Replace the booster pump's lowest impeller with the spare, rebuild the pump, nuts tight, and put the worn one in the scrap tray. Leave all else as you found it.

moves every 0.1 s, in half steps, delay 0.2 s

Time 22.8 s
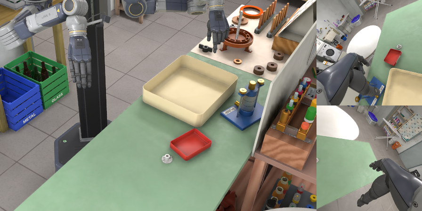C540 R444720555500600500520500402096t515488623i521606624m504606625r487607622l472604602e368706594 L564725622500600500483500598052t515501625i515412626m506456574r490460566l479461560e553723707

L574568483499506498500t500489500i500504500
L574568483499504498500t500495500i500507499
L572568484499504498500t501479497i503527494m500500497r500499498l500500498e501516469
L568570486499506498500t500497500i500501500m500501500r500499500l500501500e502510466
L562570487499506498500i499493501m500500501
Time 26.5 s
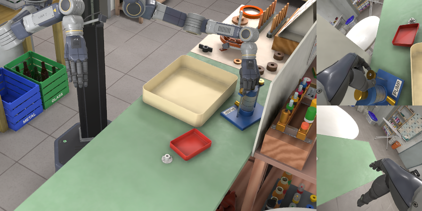C540 R440720555500600500520500402096t515488623i521606624m504606625r487607622l472604602e367706594 L603775614500600500494500600014t515473624i515432625m506456574r490460566l479461560e551740693

Lt501484496i502515496m500500497
L496496502500494500500i502515496m500500497r500500497l501499497e501494506
L497496503500464500500m500500497r500500497l501500497
L497498503500434500500t502484496m500500497
L497498503500420500500m500500497r500500497l500500498
L499498503500418500500
L499498503500416500500t502486496m500500497r500499497l500500498
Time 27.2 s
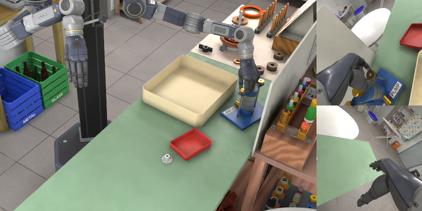C540 R440720555500600500520500402096t515488623i521606624m504606625r487607622l472604602e367706594 L603775614500600500475500597013t515472624i516433625m506456570r490460561l479460555e550742698

L499498503500422500500e505494487
L499498503499452498500m500500497l500499498
Lm500500497r499499498
L497498503500496500500
hold
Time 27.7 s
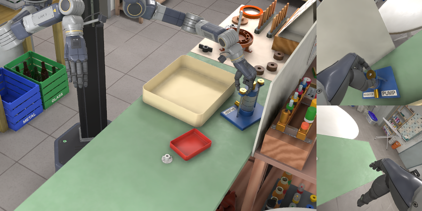C540 R440720555500600500520500402096t515488623i521606624m504606625r487607622l472604602e367706594 L603775613500600500417500556012t515472624i516433625m506456566r490459558l479460553e550743699

Lm500499499r500498499l500499499
hold
Lt501489497i501512497r500499500
L490496507t500496499i500504499r500501500l500500501
L481496511t500501500i500499500m500501501l500501501
L477496513t500503500i501500500r500501500
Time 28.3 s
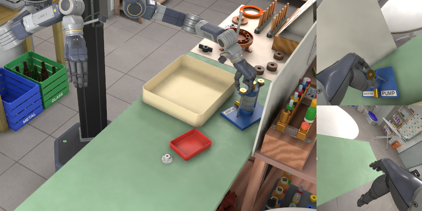C540 R440720555500600500520500402096t515488623i521606624m504606625r487607622l472604602e367706594 L603775613500600500415501553013t516472624i515432625m506455562r490457556l478458551e550743699

L478496515t500506500i501501499
L483498521t500506500i501504499
L489500525t500511500i500502499m500501505r500500503l501500502
L490498527i500506499m500501507r500501504l501501506
L488498526i500509499m500500508r500501507l501501505
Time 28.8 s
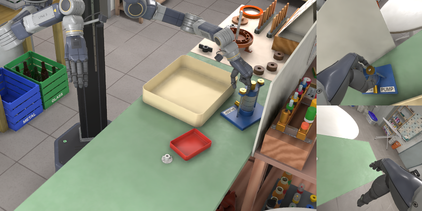C540 R441720555500600500520500402096t515488623i521606624m504606625r487607622l472604602e367706594 L600774617501600499415501553025t516476624i516415626m506456563r490458556l478459552e549744702

L485498520501502502500i500512499m500499506l500501502
L482498513i501512499r500501504l500500502
L481498507i501511499m500500502r500500502e498498510
L480498500i502507500r500500502
L483498497i501502500m500500501l501500502
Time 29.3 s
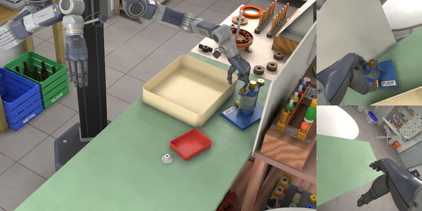C540 R440720556500600500520500402096t515488623i521606624m504606625r487607622l472604602e367706594 L597774622500600500415500553029t516484624i514423624m506456573r490460564l478461557e547746706

L484500494i501498501r500500501
L486498489i500496501
L488498484i500495501
L493498479i500494501
L495500476i500492501
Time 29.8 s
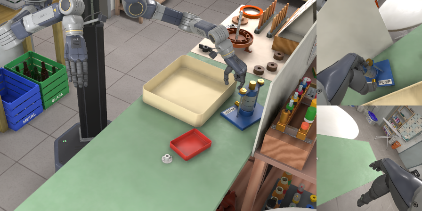C540 R440720555500600500520500402096t515488623i521606624m504606625r487607622l472604602e367706594 L594774621500600500415500553027t516484624i515428625m506456574r490460566l479461559e547746707

L500500476i500490501
L505500478i500488501
L510498484i499488501
L513498490i499488500
L515498495
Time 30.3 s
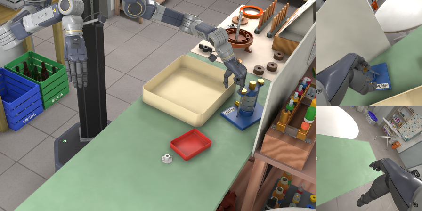C540 R440720555500600500520500402096t515488623i521606624m504606625r487607622l472604602e367706594 L593774614500600500415500553029t516484624i516424626m506456574r490460566l479461559e548745702

L513496500
L511496504i499500500
L510498508i500506500
L508498512i500507500
L507498519i500508500e501496511
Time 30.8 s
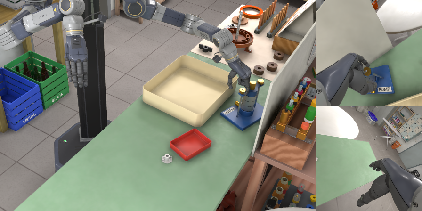C540 R441720555500600500520500402096t515488623i521606624m504606625r487607622l472604602e367706594 L597774613500600500415500553034t516484624i515414625m506456574r490460566l479461559e549744700

L505498524i500508500e499496516
L500498529t499500500i499510499
L494498529i499512499
L488498527i500515499
L483498521i502516499
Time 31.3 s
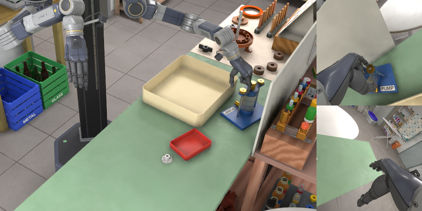C540 R441720555500600500520500402096t515488623i521606624m504606625r487607622l472604602e367706594 L600774618500600500415500553034t515484624i514414625m506456574r490460566l479461559e549744703

L480498514i502514499
L481498507i502509499
L483498501i501503500
L485498500i500494501
L485498496i499492501
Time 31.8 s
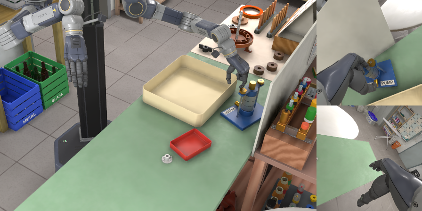C540 R440720555500600500520500402096t515488623i521606624m504606625r487607622l472604602e367706594 L596774622500600500415500553026t515484624i515431624m506456574r490460566l479461559e547746707

L487498491
L488498484i500494500
L489498476i500494501
L495498474i501492501
L500500476i501490501
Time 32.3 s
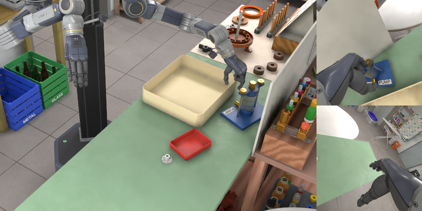C540 R440720556500600500520500402096t515488623i521606624m504606625r487607622l472604602e367706594 L594774621500600500415500553027t515484624i515427625m507456574r490460566l479461559e547746706

L505500478i500489501
L511500482i500487501e508490483
L515500489i499488501e508488488
L515498495i499491500
L511498499
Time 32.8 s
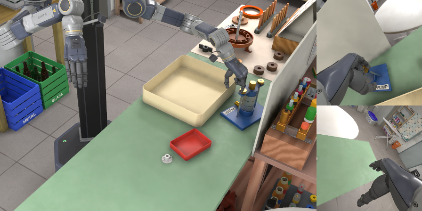C540 R440720555500600500520500402096t515488623i521606624m504606625r487607622l472604602e367706594 L594774613500600500415500553031t515484624i516421626m506456574r490460566l479461559e549745701

L509496505i499501499
L510496508i500506500
L510496513i500507500
L508498516i500507500
L503498516i499507499
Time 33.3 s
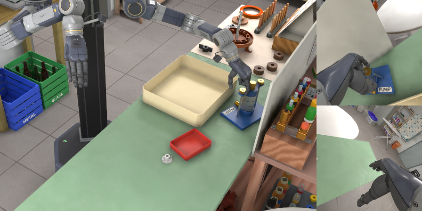C540 R440720555500600500520500402096t515488623i521606624m504606625r487607622l472604602e367706594 L598774614500600500416500553033t515484624i516417626m506456574r490460566l479461559e549744700

L500498513i499509499
L498498510i499510499
Li499512499
Li499513499
Li499514499
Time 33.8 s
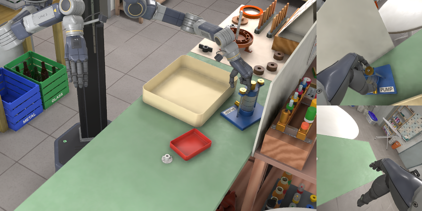C540 R441720555500600500520500402096t515488623i521606624m504606625r487607622l472604602e367706594 L599774615500600500416500554033t515484624i515416625m506456574r490460566l479461559e549744701

Li500515499
Li501516499
Li501516499
L492498512i501517499
L494498520i501518498
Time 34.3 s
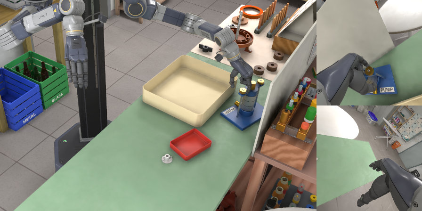C540 R441720555500600500520500402096t515488623i521606624m504606625r487607622l472604602e367706594 L599774615500600500416500554033t515484624i514417625m506456574r490460566l479461559e549744701

L493498528i502519498
L487498528i503521498
L481498522
L479498512i503516497
L481498507i502506498
